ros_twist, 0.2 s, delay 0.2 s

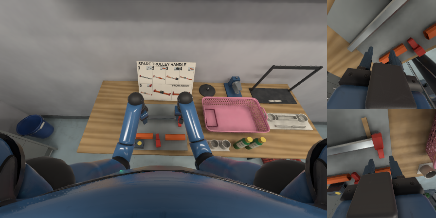R 471 -113 102, 0 -3 -100, -1 -100 3, 44. L 453 141 118, 1 -1 -100, -77 -64 0, 48. Base. Head 1 59. Camera 96 1 847, 51 1 -86, 1 -100 0

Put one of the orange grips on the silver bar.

right_twist: {linear: {x: 0.000, y: 0.000, z: 0.000}, angular: {x: 0.00, y: 0.00, z: 0.00}}
right_gripper: {position: 0.044}
left_twist: {linear: {x: -0.129, y: 0.059, z: -0.044}, angular: {x: -0.02, y: -0.03, z: -1.09}}
left_gripper: {position: 0.048}
cmd_vel: {linear: {x: 0.000, y: 0.000}, angular: {z: 0.00}}
head: {pan: 0.00, tilt: 0.00}
